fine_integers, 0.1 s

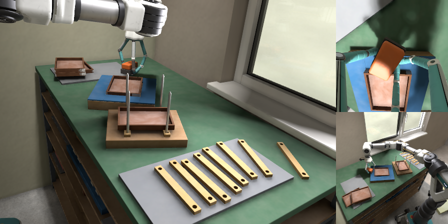R 536 -531 870, -3 5 -100, -59 -81 -2, 37, tips 0 -40 198, 5 16 194, -5 17 194. Base. Camera -722 -491 1290, 88 -16 -44, -14 -99 8
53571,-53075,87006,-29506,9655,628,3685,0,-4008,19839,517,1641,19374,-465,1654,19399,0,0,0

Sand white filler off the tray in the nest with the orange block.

53458,-51909,86041,-29797,8885,656,2146,0,-435,18957,-699,-326,18595,695,-428,18609,10,8,6
